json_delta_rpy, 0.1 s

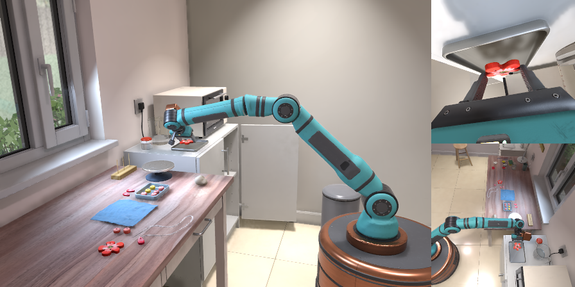R 690 -739 99, -54 -54 -65, 71 -71 0, 71. Camera 1383 1061 595, -42 -87 -26, -90 44 -3

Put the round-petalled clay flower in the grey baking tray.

{"arm": {"position": {"x": 0.9, "y": 0.7, "z": -3.3}, "grip": 0.62}}
